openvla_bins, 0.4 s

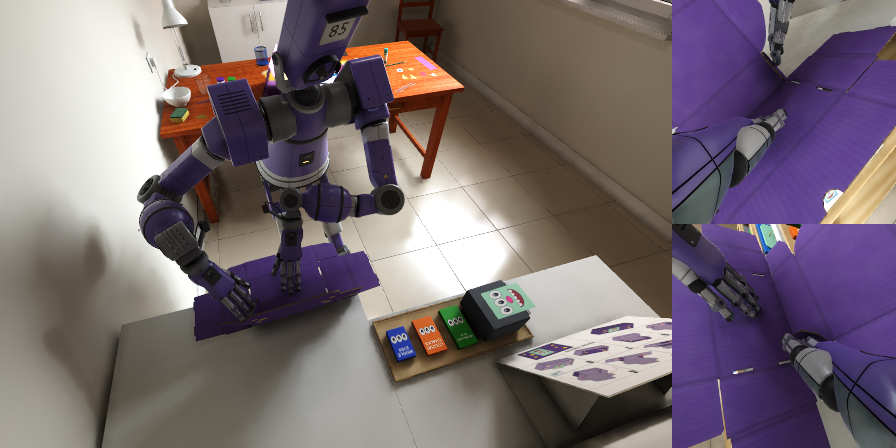R -316 187 881, -27 53 81, 84 54 -7, 29, tips 55 104 74, 26 143 97, 4 153 102, -18 144 97. L -145 133 1024, 0 65 76, -2 -76 65, 30, tips 56 -104 75, 27 -144 96, 4 -153 102, -17 -145 97. Base. Camera 1644, -1 -67 -75

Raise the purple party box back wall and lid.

166 105 144 136 142 158 79 128 128 128 128 127 129 128 128 128 128 128 128 128 128 128 128 128 128 39 128 128 128 128 128 128 128 128 128 128 128 128 128 128 128
